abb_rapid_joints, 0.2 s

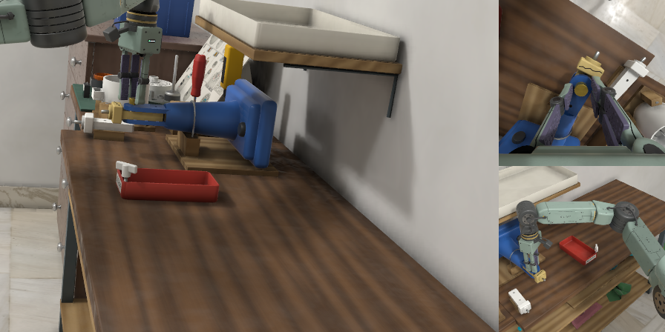R joints 19 101 -81 89 -79 99 -143, 716 241 131, 0 0 -100, -57 82 0, 31. Torso joints 618. Camera 687 -1440 471, 17 95 -27, 98 -14 13
MoveAbsJ [19.4,101.3,-81.0,88.7,-78.7,99.0,-143.5], vmax, fine, tool0;
g_MoveTo 31.4;
Set_torso [618.4];

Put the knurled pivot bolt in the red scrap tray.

MoveAbsJ [19.5,101.6,-81.3,88.8,-78.4,98.6,-137.6], vmax, fine, tool0;
g_MoveTo 31.3;
